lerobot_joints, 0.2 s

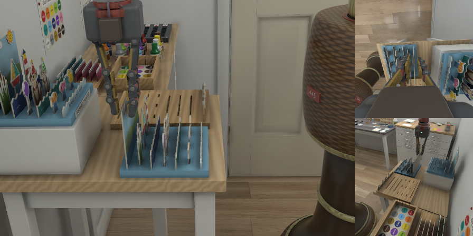R joints -16 39 21 66 0 54 -56, 719 203 941, -1 0 -100, 95 -31 -1, 19. Torso joints 250. Camera 808 943 1261, -22 -87 -43, -96 26 -4
{"j1.pos": -16.2, "j2.pos": 38.6, "j3.pos": 21.4, "j4.pos": 65.9, "j5.pos": 0.3, "j6.pos": 54.2, "j7.pos": -55.6, "grip.pos": 15, "t1.pos": 250.0}

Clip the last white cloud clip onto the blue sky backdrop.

{"j1.pos": -16.3, "j2.pos": 38.2, "j3.pos": 21.3, "j4.pos": 66.0, "j5.pos": 0.3, "j6.pos": 54.5, "j7.pos": -55.6, "grip.pos": 15, "t1.pos": 250.0}
